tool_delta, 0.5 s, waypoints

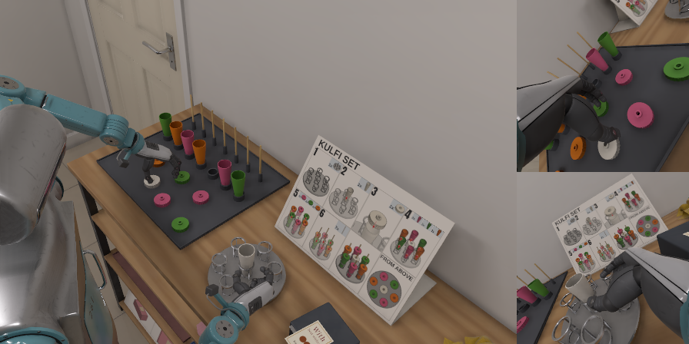R -12 1000 743, -18 34 92, 98 0 19, 29, tips 15 16 124, 16 77 125, 6 44 74. L -284 1016 1108, 0 100 1, -93 1 -37, 60, tips 15 -10 124, 21 -84 125, 4 -85 126. Base. Camera 1083, 0 67 74, 100 -1 0

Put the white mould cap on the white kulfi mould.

R500500500500500500499t500500500i500500500m500500501 L454527512500501501501t500500500i500500500m500500500 B500500500
